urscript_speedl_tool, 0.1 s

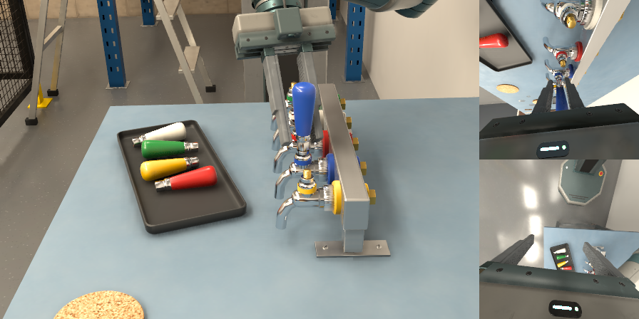R -164 110 1110, 0 100 0, 99 0 -11, 128. L 67 360 715, 13 77 -63, 98 0 19, 30. Camera 471, -2 48 87, 100 4 0

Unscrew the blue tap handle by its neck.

speedl(in_tool([0.002, -0.004, 0.000, 0.00, 0.00, 0.00]), a=5) # right
rq_move(0) # right
speedl(in_tool([-0.001, 0.012, 0.000, 1.06, 0.02, 1.34]), a=5) # left
rq_move(195) # left
